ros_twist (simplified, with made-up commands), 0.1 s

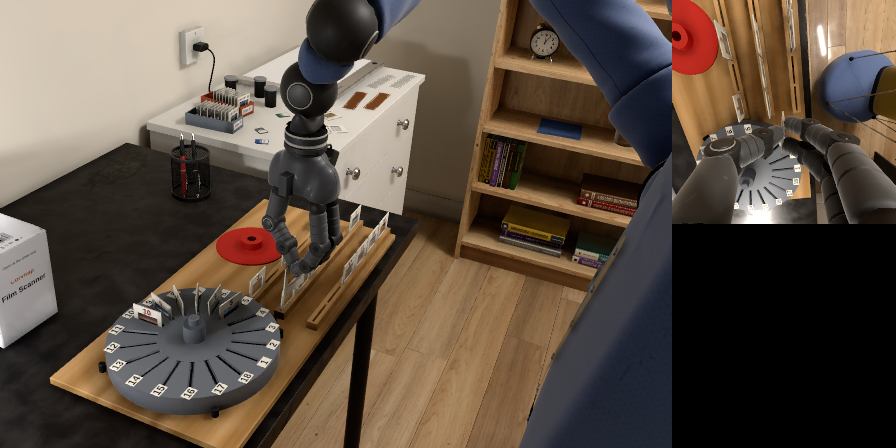R 564 32 136, -1 2 -100, -100 1 1, 0, tips 0 -11 176, 15 9 178, -15 8 178. Camera 65 754 700, 45 -74 -50, -83 -55 7

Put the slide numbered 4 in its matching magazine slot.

twist: {linear: {x: 0.098, y: 0.161, z: -0.033}, angular: {x: 0.13, y: 0.04, z: -0.82}}
gripper: {position: 0.000}
thumb: {thumb_x: 0.000, thumb_y: 0.000, thumb_z: 0.000}
index: {index_x: 0.000, index_y: 0.000, index_z: 0.000}
middle: {middle_x: 0.000, middle_y: 0.000, middle_z: 0.000}
